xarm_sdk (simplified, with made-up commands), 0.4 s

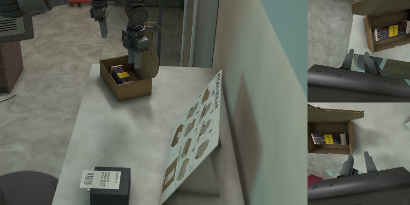R 489 -175 192, 0 9 -100, 21 -97 -9, 30. L 488 165 168, 8 -13 -99, -44 -89 8, 29. Base. Camera -102 -1604 1010, 36 76 -54, 91 -41 3
right.set_servo_cartesian([488.6, -175.3, 192.1, -175.1, -1.2, 12.0])
right.set_gripper_position(234)
left.set_servo_cartesian([488.5, 164.8, 167.8, 175.2, -7.3, -25.8])
left.set_gripper_position(223)
base.move(0.0, 0.0, 0.0)

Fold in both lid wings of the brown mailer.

right.set_servo_cartesian([505.1, -177.1, 218.6, -177.6, -2.9, 50.6])
left.set_servo_cartesian([506.7, 155.1, 203.7, 177.6, -5.2, -51.7])
